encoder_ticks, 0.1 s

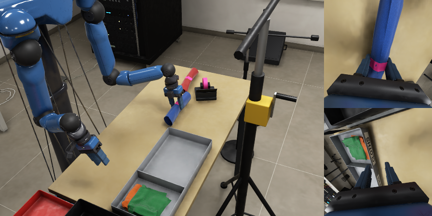R joints 20 -15 136 15 -100 -105, 393 -269 160, 42 12 -90, -91 1 -42, 40. L joints 17 0 107 4 -96 -107, 462 318 62, 20 -1 -98, 98 -1 20, 43. Torso joints 782. Base. Camera 1119 -992 1165, -40 69 -60, 89 46 -6
2276,1881,3600,2218,911,848,40,2242,2048,3265,2091,959,829,43,782,0,0,2048

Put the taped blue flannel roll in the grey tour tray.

2277,1880,3599,2218,912,847,40,2215,2054,3297,2085,924,856,34,783,0,0,2048
